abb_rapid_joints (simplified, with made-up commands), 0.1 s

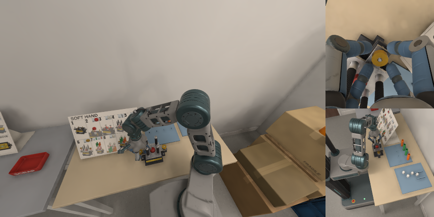R joints 29 -92 15 114 0 50 71, 364 230 108, 0 0 -100, 99 -14 0, 43, tips 0 -31 157, 30 0 157, 0 31 157, -30 0 157. Torso joints 589. Base. Camera 23 149 749, 74 -13 -67, -17 -99 0
MoveAbsJ [29.4,-92.3,15.5,114.0,0.1,50.4,71.0], v10, fine, tool0;
g_MoveTo 42.7;
Set_thumb [0.0,-31.1,156.6];
Set_index [30.3,0.0,157.1];
Set_middle [0.0,30.6,157.0];
Set_ring [-30.1,0.0,157.1];
Set_torso [589.3];
Set_base [0.0,0.0,0.0];

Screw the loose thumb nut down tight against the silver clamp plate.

MoveAbsJ [31.5,-94.4,16.5,112.4,0.0,51.0,55.5], v100, fine, tool0;
g_MoveTo 41.4;
Set_thumb [0.0,-30.5,156.7];
Set_index [30.9,0.0,157.0];
Set_middle [0.0,30.7,156.9];
Set_ring [-30.1,0.0,156.9];
Set_torso [588.4];
Set_base [-0.1,0.0,0.0];
